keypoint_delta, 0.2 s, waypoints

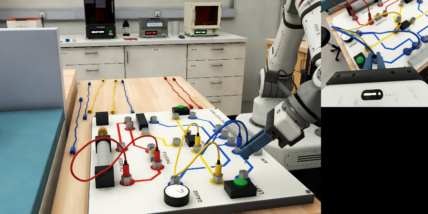R 186 307 638, -65 73 23, 33 0 94, 12. Base. Camera 402, 0 31 95, 100 0 0

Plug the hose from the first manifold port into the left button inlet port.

R498506501505500511497500488 B500500500
